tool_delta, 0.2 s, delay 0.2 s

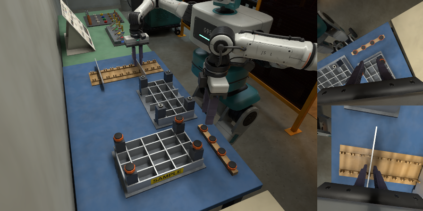R -122 639 1147, -1 100 0, -93 0 -36, 24. L 162 494 538, 0 100 1, 1 1 -100, 48. Base. Camera 687, 0 64 76, 100 0 0

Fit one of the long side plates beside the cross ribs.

R500500503500500500476 L500500500 B500500500
